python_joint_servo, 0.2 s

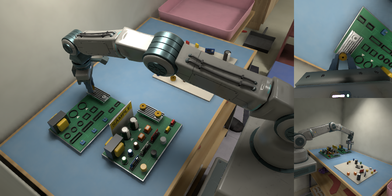R joints -12 68 -17 41 16 72 145, 765 77 62, 0 0 -100, -57 82 0, 25. Torso joints 458. Base. Camera 164 503 774, 39 -52 -76, -84 -54 -6
arm.servo_j([-0.207, 1.186, -0.292, 0.721, 0.282, 1.259, 2.538])
arm.gripper.move(0.025)
torso.move(0.458)
base.move(0.000, 0.000, 0.000)

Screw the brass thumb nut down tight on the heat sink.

arm.servo_j([-0.204, 1.185, -0.282, 0.722, 0.272, 1.257, 2.481])
arm.gripper.move(0.021)
